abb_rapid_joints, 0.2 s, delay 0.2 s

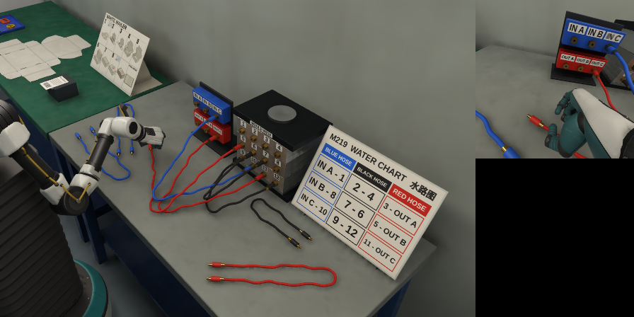R joints 5 26 114 16 -74 55, 494 -333 905, 24 34 -91, 81 -58 0, 10, tips 18 29 107, 17 65 108, 7 44 74, -10 40 66, -22 39 59. Torso joints 363. Base. Camera -603 -1311 2010, 68 37 -64, 48 -88 1
MoveAbsJ [5.1,26.4,114.5,16.0,-74.0,54.5], vmax, fine, tool0;
g_MoveTo 10.3;
Set_thumb [17.6,29.0,106.6];
Set_index [17.4,65.0,107.9];
Set_middle [6.7,43.6,73.7];
Set_ring [-10.0,40.1,65.8];
Set_little [-21.6,39.2,59.3];
Set_torso [363.0];
Set_base [0.0,0.0,0.0];

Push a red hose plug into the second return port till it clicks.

MoveAbsJ [6.1,22.0,111.4,12.9,-72.4,51.9], vmax, fine, tool0;
Set_thumb [17.5,28.8,106.3];
Set_index [17.1,65.0,107.7];
Set_middle [6.6,43.8,73.7];
Set_ring [-10.2,40.3,65.6];
Set_little [-21.5,39.3,59.4];
Set_base [0.1,0.0,0.0];
